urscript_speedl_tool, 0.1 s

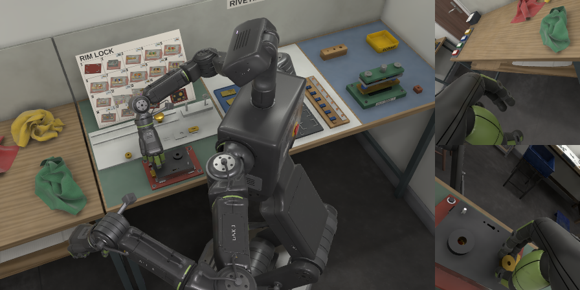R -244 1296 1032, 1 100 1, 34 1 -94, 15, tips 16 32 124, 23 58 125, 6 66 126, -9 40 60, -21 40 55. L -342 1068 555, 0 100 1, 92 0 -39, 36, tips 15 -21 125, 24 -72 126, 6 -72 126, -10 -40 66, -22 -39 60. Base. Camera 2169, -2 76 65, 100 2 0

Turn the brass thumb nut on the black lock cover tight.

speedl(in_tool([0.007, -0.001, 0.001, 0.08, -0.04, 1.91]), a=5) # right
rq_move(255) # right
set_thumb([0.000, 0.000, 0.000]) # right
set_index([0.000, 0.000, 0.000]) # right
set_middle([0.000, 0.000, 0.000]) # right
set_ring([-0.010, 0.010, -0.013]) # right
set_little([-0.004, -0.003, -0.019]) # right
speedl(in_tool([0.000, 0.000, 0.000, 0.00, 0.00, 0.00]), a=5) # left
rq_move(158) # left
set_thumb([0.000, 0.000, 0.000]) # left
set_index([0.000, 0.000, 0.000]) # left
set_middle([0.000, 0.000, 0.000]) # left
set_ring([0.000, 0.000, 0.000]) # left
set_little([0.000, 0.000, 0.000]) # left
set_base([0.000, 0.000, 0.00])
